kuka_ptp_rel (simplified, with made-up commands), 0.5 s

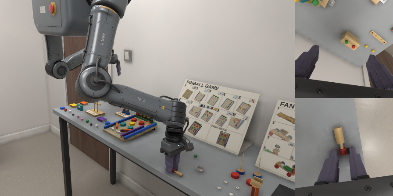R joints -33 14 31 96 -58 -58 -53, 164 -448 16, 0 0 -100, -100 5 0, 23. L joints -3 4 4 120 4 -104 19, 434 302 251, 22 7 -97, -43 90 -3, 94. Torso joints 615. Base. Camera -486 -938 536, 68 67 -28, 71 -71 3

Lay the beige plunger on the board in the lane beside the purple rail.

R: PTP_REL {A1 -0.12, A2 -0.55, A3 1.61, A4 2.48, A5 -4.43, A6 -1.21, A7 2.79}
R: GRIP(0.0)
